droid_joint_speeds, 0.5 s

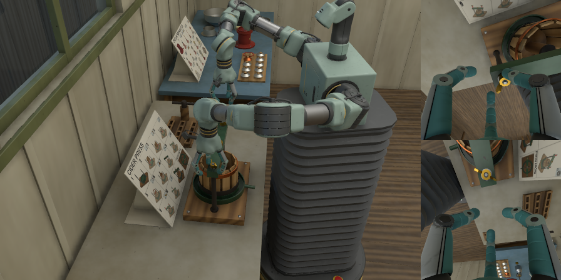R joints 112 41 -103 122 -104 99 -78, 406 -164 1054, -3 1 -100, 58 -82 -2, 48, tips 0 -32 146, 28 16 147, -28 16 147. L joints 114 35 -123 103 -98 80 -52, 502 195 992, 1 0 -100, 2 -100 0, 55, tips 0 31 145, 33 -19 147, -33 -19 147. Torso joints 391. Base. Camera 562 1289 1926, -5 -80 -60, -100 8 -2

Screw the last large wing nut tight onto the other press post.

[0.00, 0.01, 0.00, 0.01, 0.00, 0.00, 0.01, 0.66, 0.000, 0.000, 0.000, 0.000, 0.000, 0.000, 0.000, 0.000, 0.000, 0.01, 0.00, 0.00, 0.02, -0.01, 0.00, 0.02, 0.51, 0.000, 0.013, 0.000, 0.000, 0.000, 0.000, 0.000, 0.000, 0.000, 0.000, 0.000, 0.000, 0.000]
